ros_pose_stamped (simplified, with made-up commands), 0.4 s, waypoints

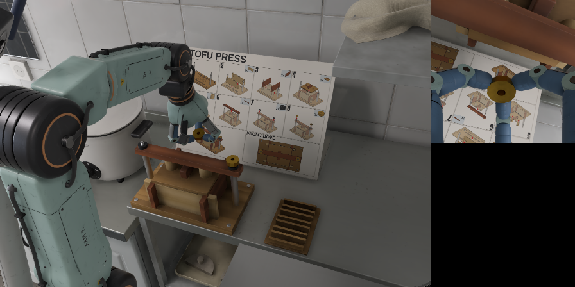R 376 102 166, 28 7 -96, -12 99 4, 24, tips 0 -22 132, 17 10 132, -16 10 132. Base. Camera -167 -479 774, 56 54 -63, 64 -76 -9
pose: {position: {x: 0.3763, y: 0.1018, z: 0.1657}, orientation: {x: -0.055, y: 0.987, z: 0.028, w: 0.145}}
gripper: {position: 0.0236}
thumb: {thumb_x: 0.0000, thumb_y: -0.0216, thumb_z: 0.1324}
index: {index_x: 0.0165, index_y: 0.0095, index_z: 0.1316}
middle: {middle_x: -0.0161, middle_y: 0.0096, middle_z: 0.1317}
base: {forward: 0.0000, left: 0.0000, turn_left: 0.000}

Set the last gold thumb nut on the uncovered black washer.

pose: {position: {x: 0.3207, y: 0.1762, z: 0.1746}, orientation: {x: -0.176, y: 0.981, z: 0.020, w: 0.086}}
gripper: {position: 0.0087}
thumb: {thumb_x: 0.0000, thumb_y: -0.0175, thumb_z: 0.1304}
index: {index_x: 0.0117, index_y: 0.0066, index_z: 0.1286}
middle: {middle_x: -0.0114, middle_y: 0.0067, middle_z: 0.1287}
base: {forward: -0.0001, left: 0.0002, turn_left: 0.000}
